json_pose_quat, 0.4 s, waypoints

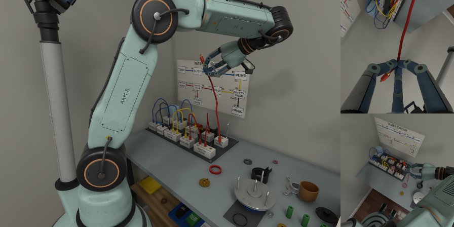R 427 -7 479, -6 84 -54, -100 -8 -1, 2, tips 0 -8 147, 7 6 146, -6 7 147. Base. Camera -153 -429 590, 61 70 -38, 74 -67 -5
{"arm": {"position": [0.427, -0.007, 0.479], "rotation": [0.331, -0.646, 0.593, 0.350], "gripper": 0.002, "thumb": [0.000, -0.008, 0.147], "index": [0.007, 0.006, 0.146], "middle": [-0.006, 0.007, 0.147]}, "base": [0.000, 0.000, 0.000]}

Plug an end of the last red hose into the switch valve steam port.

{"arm": {"gripper": 0.022, "thumb": [0.000, 0.016, 0.132], "index": [-0.019, -0.011, 0.125], "middle": [0.018, -0.010, 0.126]}, "base": [0.000, 0.010, 0.000]}
